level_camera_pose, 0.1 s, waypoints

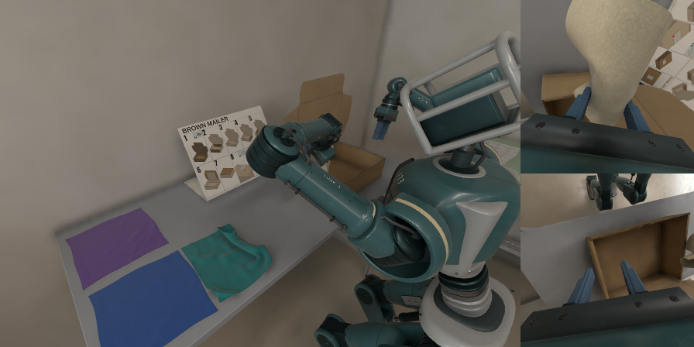R 490 445 1021, -23 95 -21, -72 -31 -63, 48. L 173 446 823, -8 83 56, -57 -49 66, 54. Base. Camera 624, -1 52 86, 100 2 0
R622611505477595479428469437048 L543612456492583556443451566054 B500500500

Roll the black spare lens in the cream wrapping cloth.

R622611505477595479428469438048 L543611456493582556443451566050 B501494501
